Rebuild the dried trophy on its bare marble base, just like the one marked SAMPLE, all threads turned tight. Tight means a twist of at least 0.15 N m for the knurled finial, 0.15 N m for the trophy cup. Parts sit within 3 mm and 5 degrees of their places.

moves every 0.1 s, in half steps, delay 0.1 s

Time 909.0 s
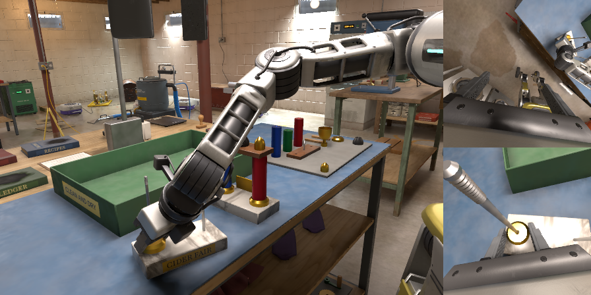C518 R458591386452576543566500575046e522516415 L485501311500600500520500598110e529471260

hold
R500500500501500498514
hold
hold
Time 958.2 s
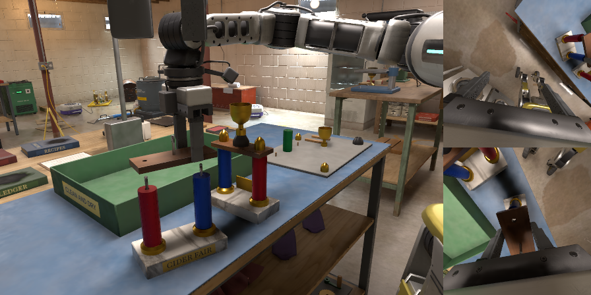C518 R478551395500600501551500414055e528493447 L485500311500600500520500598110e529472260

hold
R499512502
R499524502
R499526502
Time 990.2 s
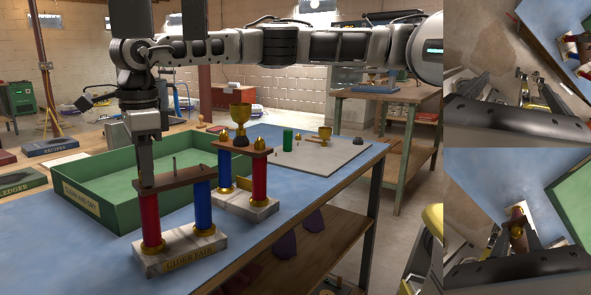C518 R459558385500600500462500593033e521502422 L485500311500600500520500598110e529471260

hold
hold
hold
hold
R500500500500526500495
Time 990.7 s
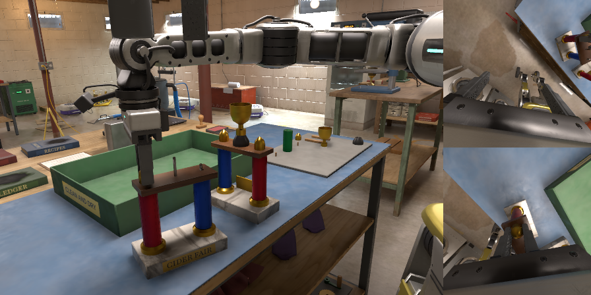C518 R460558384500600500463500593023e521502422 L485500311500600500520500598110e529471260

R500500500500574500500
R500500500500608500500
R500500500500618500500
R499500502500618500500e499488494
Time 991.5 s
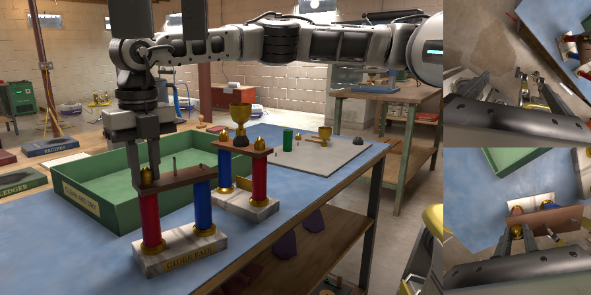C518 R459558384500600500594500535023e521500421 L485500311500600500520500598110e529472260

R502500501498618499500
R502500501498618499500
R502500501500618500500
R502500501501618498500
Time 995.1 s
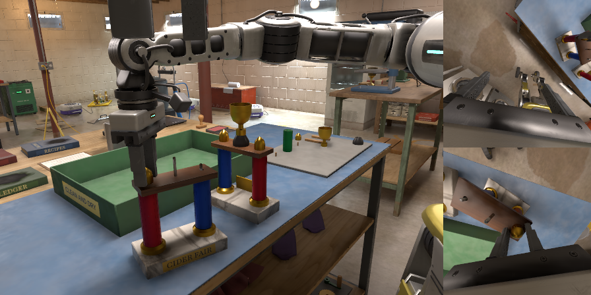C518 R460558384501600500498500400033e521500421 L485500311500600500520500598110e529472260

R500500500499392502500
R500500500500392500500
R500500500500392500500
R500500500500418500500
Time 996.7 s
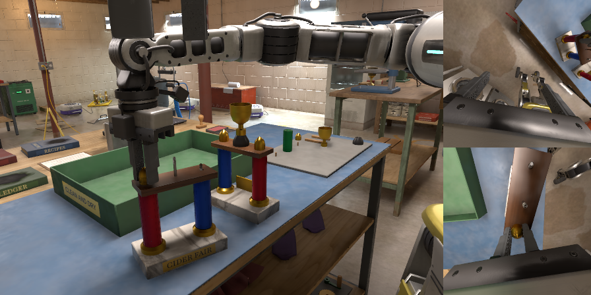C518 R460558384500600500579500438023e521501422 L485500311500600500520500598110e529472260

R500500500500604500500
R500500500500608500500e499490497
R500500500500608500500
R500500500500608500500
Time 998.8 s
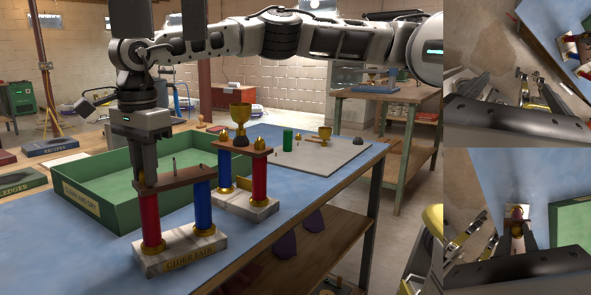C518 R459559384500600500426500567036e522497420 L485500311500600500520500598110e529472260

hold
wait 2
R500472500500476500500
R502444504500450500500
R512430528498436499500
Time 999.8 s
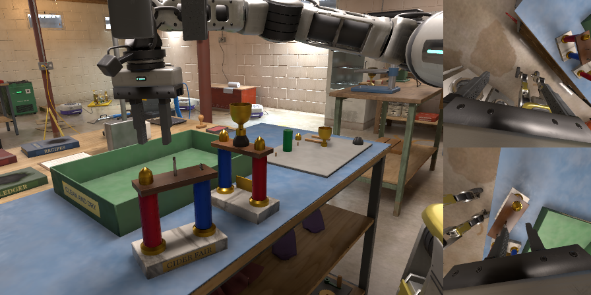C518 R466541398503600501401503512036e526487438 L485501311500600500520500598110e529472260

R547470598504446491500
R546470599506448492500
R546468602506448492500e543476568
R546472602506446492500
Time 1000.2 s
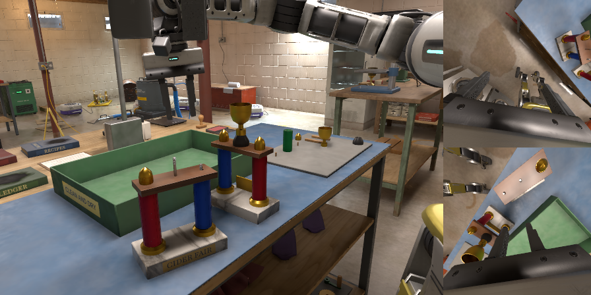C518 R476535420508599507404510472036e535482455 L485501311500600500520500598110e529472260

R546476602507446493500
R546484602509446494500
R545490604509446494500
R547498605511446495500
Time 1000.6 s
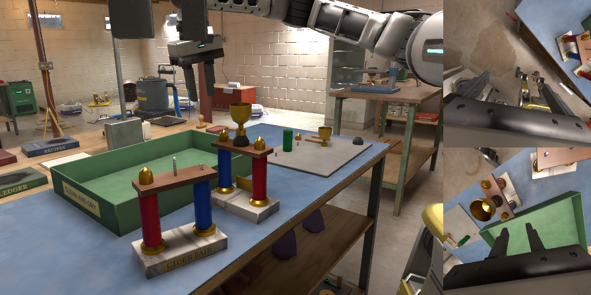C518 R486530443508598516424516437036e547481469 L485501311500600500520500598110e529472260

R548508603511446495500
R546518599509446497500
R545526597508446498500
R546534595508448498500
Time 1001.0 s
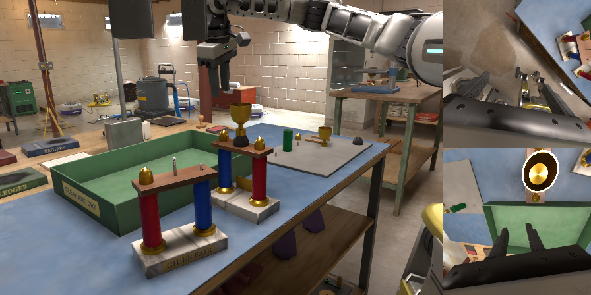C518 R496532465502597525456523413036e563486482 L485501311500600500520500598110e529472260

R546538595507448497500e587530543
R546540592503448495500
R548538589503448492500
R552540590501448488500
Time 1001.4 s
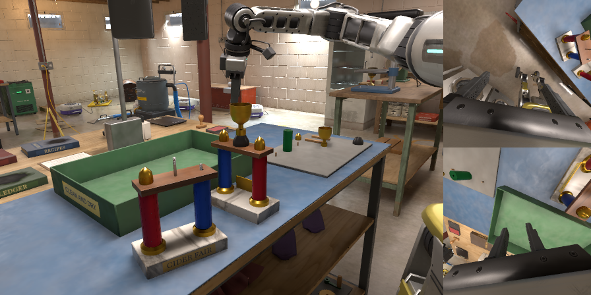C518 R506541486494596528493527404036e582493491 L485501311500600500520500598110e529472260

R552540590500446486500
R555540589498446482500
R557540586499448477500
R560540585501448477500
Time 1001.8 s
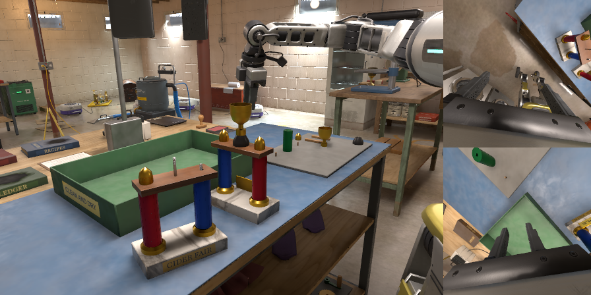C518 R517549503494597525530525408036e592499493 L485500311500600500520500598110e529472260

R563538585503448478506
R565538586506448477500
R565538586509448480500
R566538584512450479500
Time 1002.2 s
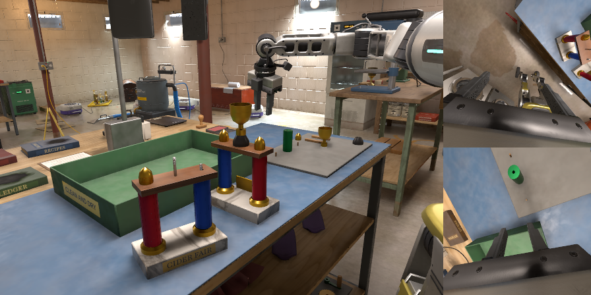C518 R531557523501597526566519427042e601504493 L485500311500600500520500598110e529472260

R566538584514450480500
R566538584514450483500
R566538584516450484500
R565536586517452485500e534516489
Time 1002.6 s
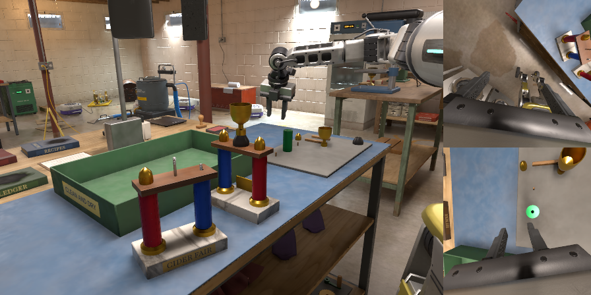C518 R547567544503593537592512464042e611508491 L485501311500600500520500598110e529472260

R563536585519452486500e534520489
R560536585520452489500
R560536585521452490500
R560536582522452493500
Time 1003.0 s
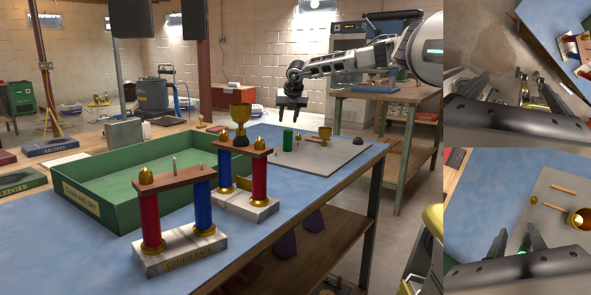C518 R559574560497588548600506496042e616510490 L485500311500600500520500598110e529472260

R556536577521454498500
R542536558517466500500
R524532536512480501500e479490510
R508518517
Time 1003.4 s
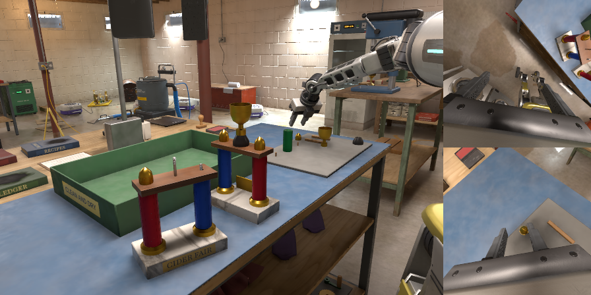C518 R572583577482580558596501530042e616510490 L485500311500600500520500598110e529472260

hold
R498500499500500500500
hold
hold
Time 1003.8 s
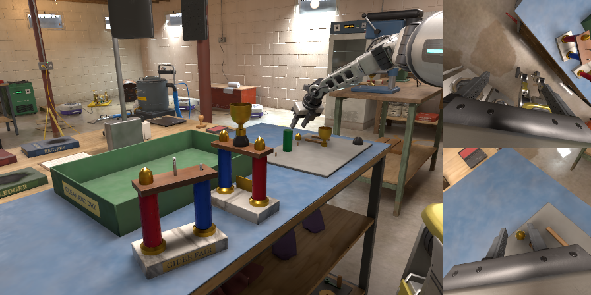C518 R572585579480579558595500532042e615510490 L485500311500600500520500598110e529471260

R501518498
R501534498
R501540498
R501540498
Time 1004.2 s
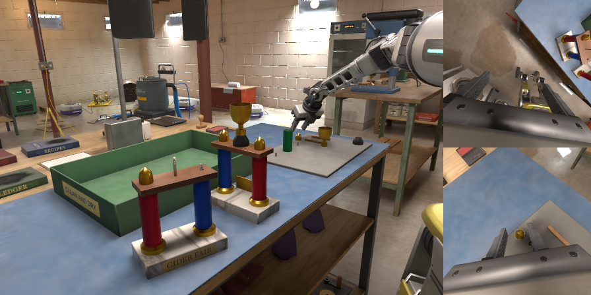C518 R573590578480579558595500532042e611509491 L485500311500600500520500598110e529471260

R500532500
R500522500
R500512500
hold
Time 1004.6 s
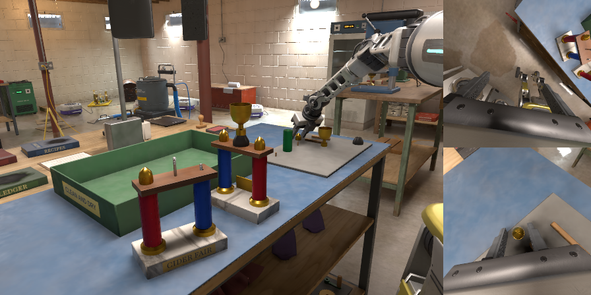C518 R573596578480579558595500532042e605510492 L485501311500600500520500598110e529471260

hold
hold
R500500500500500500460
R500500500500500500460
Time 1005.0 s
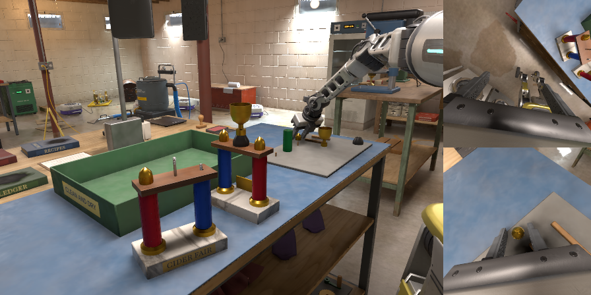C518 R573596578480579558595500532040e605510492 L485501311500600500520500598110e529471260

R500500500500500500476
hold
R499488497
R498466496
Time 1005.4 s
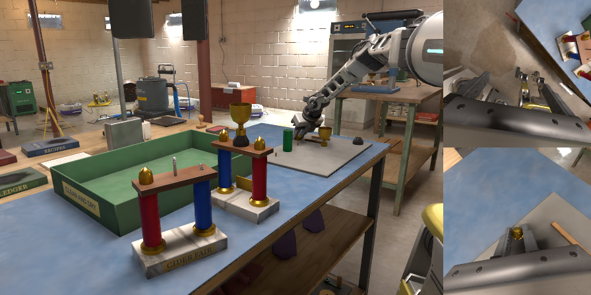C518 R573596578480579558595500532023e605510492 L485501311500600500520500598110e529471260

R494448491500498500500
R480434472500494500500e567496483 Le500500500
R466424455500488500500
R452428435501482498500
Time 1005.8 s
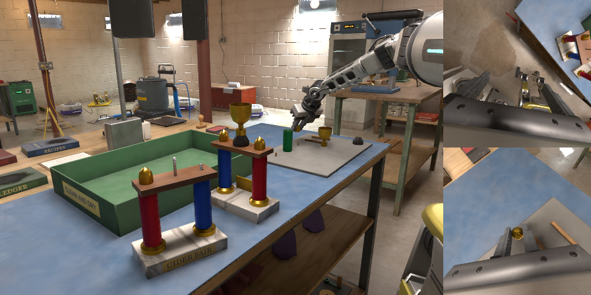C518 R570584574479579557594500534023e617509490 L485500311500600500520500598110e529471260

R441444420500480500500
R435454414500478500500
R432458412500478500500e526502487
R433458410500478500500e518504491
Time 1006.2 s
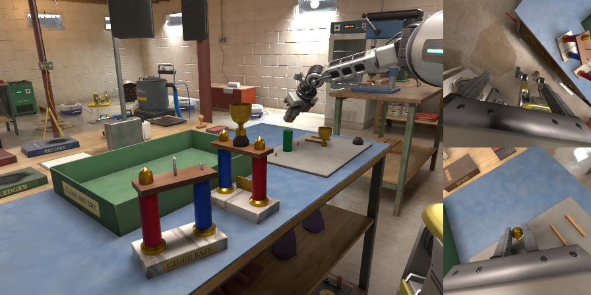C518 R555570554470579554587500550023e629508485 L485501311500600500520500598110e529472260

R433458410500478500500e508502496
R436460410498476499500e500500500
R436458410497476501500e496500502
R437458408499478502500
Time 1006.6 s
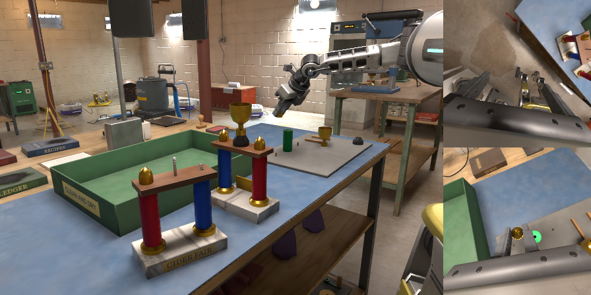C518 R541560534461579547577500564023e630508484 L485500311500600500520500598110e529471260

R437456408500478500500
R440458408498478499500
R444458405498478499500
R447456405500478500500e469502513
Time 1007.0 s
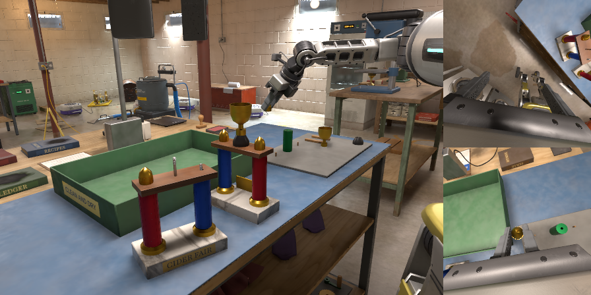C518 R528550514454579540565500576023e626507487 L485501311500600500520500598110e529471260

R447456405500478500500e460504516
R449456404500478500500
R450456403500478500500
R453456402499478502500
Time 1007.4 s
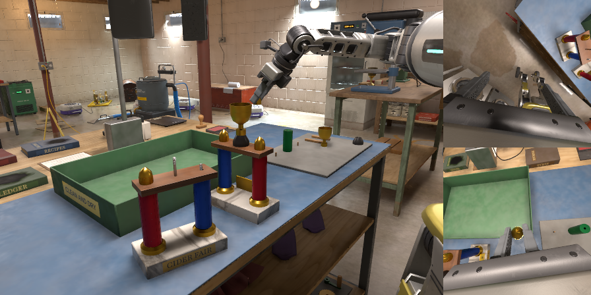C518 R517541492448579532552499585023e615507490 L485500311500600500520500598110e529472260

R454456401499478502500
R456456399500478500500
R456456399500478500500
R456458399498478499500
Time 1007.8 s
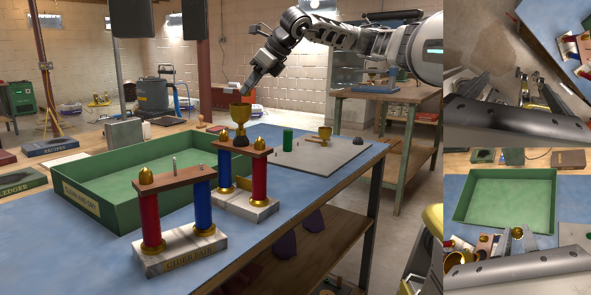C518 R508532473443579524539500592023e604504492 L485500311500600500520500598110e529472260

R456462399498478499500e415468497
R457470397500478500500e410468489
R456476394502478501500e409472484
R457490390500476500500e409474476
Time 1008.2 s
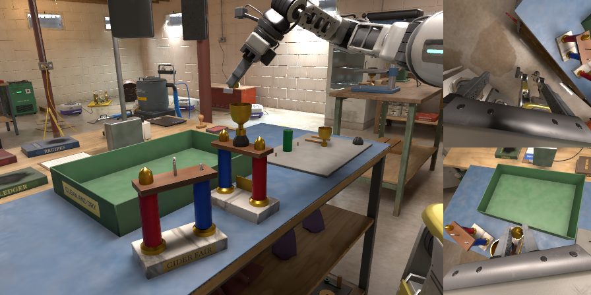C518 R499524450441579514523500597023e584498492 L485500311500600500520500598110e529472260

R460500390499476502500
R461514391499476502500
R463526392500478500500
R463536395500478500500
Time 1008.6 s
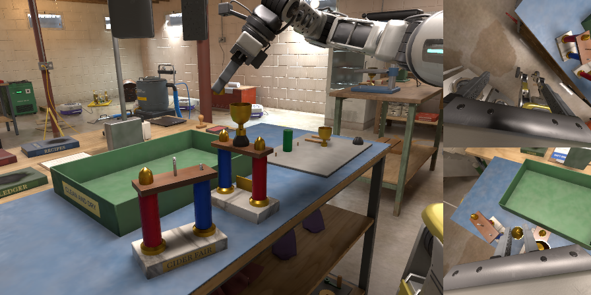C518 R489527423439579503503499600023e559494482 L485500311500600500520500598110e529471260

R467544397499478502500
R471554405497480501500
R475562417498482499500
R483564447500488500500e464524471
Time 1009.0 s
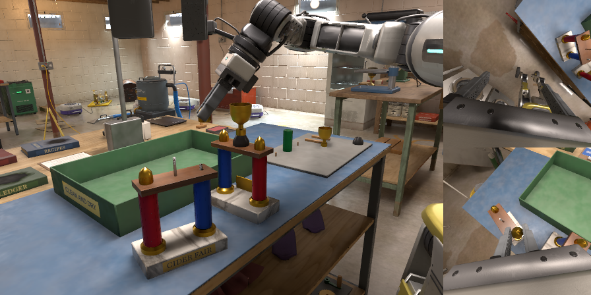C518 R482538402440579493488500599023e544498472 L485501311500600500520500598110e529471260

R493558475
R499534494499498502500
hold
hold
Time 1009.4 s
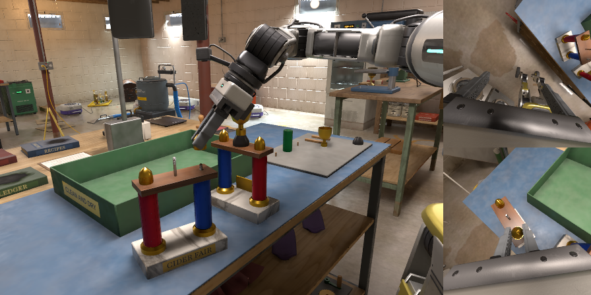C518 R481546398439579491486500599023e542501470 L485500311500600500520500598110e529471260

R500500500
R500502500
R500518500
R503534499
R502536501
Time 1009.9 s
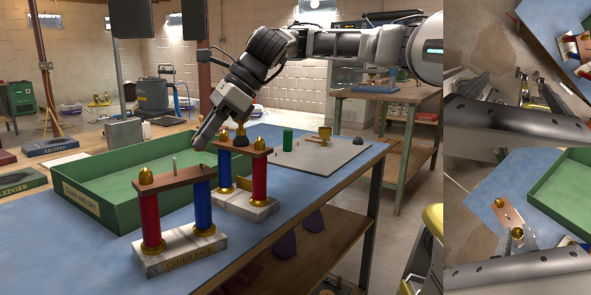C518 R481549398439579491486500599023e542503470 L485500311500600500520500598110e529471260

R500530500
R500524500
R500518500
R500512500
